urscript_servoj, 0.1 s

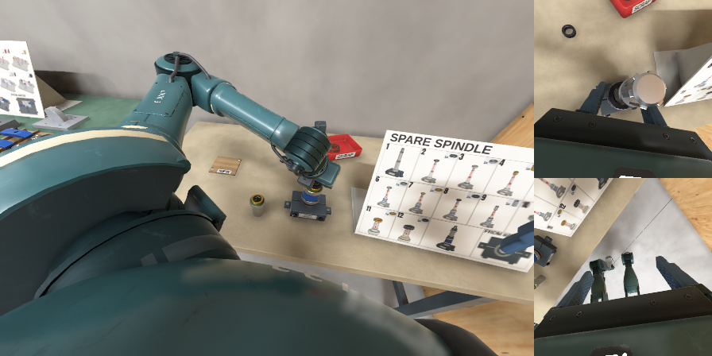R joints 110 44 -88 113 -70 98 -109, 387 -154 275, 0 0 -100, 0 -100 0, 110. L joints 99 56 -108 137 -128 82 98, 421 212 144, 55 12 -83, 20 -98 0, 58. Torso joints 334. Base. Head 46 46. Camera 85 58 502, 48 50 -72, 72 -69 0
servoj([1.9252, 0.7617, -1.5420, 1.9720, -1.2258, 1.7165, -1.9010]) # right
rq_move(0) # right
servoj([1.7336, 0.9760, -1.8812, 2.3868, -2.2389, 1.4397, 1.7048]) # left
rq_move(121) # left
set_torso([0.334])
set_base([0.000, 0.000, 0.0000])
set_head([0.8039, 0.8031])

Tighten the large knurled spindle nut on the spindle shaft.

servoj([1.9189, 0.7640, -1.5458, 1.9781, -1.2327, 1.7095, -1.8993]) # right
servoj([1.6866, 0.7555, -1.8293, 2.2432, -2.0952, 1.7369, 2.1990]) # left
set_torso([0.337])
set_base([0.000, 0.000, 0.0002])
